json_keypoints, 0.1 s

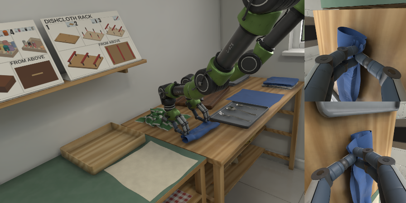R 534 -93 35, -67 0 -74, -74 0 67, 0, tips 0 -7 145, 12 4 147, -12 5 147. L 535 86 35, -67 1 -74, 74 0 -67, 0, tips 0 9 145, 12 -4 147, -12 -2 146. Base. Camera -179 923 635, 70 -62 -35, -69 -71 -12
{"right": {"points": [614.2, -93.5, 124.5, 541.5, -93.2, 28.6, 526.6, -93.2, 41.9], "thumb": [0.0, -7.2, 145.3], "index": [11.5, 4.1, 147.2], "middle": [-11.5, 5.4, 146.7]}, "left": {"points": [615.2, 85.7, 123.9, 542.5, 86.4, 27.9, 527.6, 86.5, 41.3], "thumb": [0.0, 8.6, 144.7], "index": [11.5, -3.7, 146.8], "middle": [-11.5, -1.9, 145.5]}, "base": [0.0, 0.0, 0.000]}

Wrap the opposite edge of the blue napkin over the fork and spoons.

{"right": {"points": [614.2, -93.4, 124.6, 541.5, -93.2, 28.6, 526.6, -93.2, 42.0], "thumb": [0.0, 14.7, 133.3], "index": [11.5, -14.4, 137.5], "middle": [-11.5, -12.3, 137.4]}, "left": {"points": [615.2, 85.7, 123.8, 542.5, 86.4, 27.9, 527.6, 86.5, 41.2], "thumb": [0.0, -11.8, 134.4], "index": [11.5, 12.7, 138.6], "middle": [-11.5, 12.3, 138.2]}, "base": [0.0, 0.1, 0.000]}
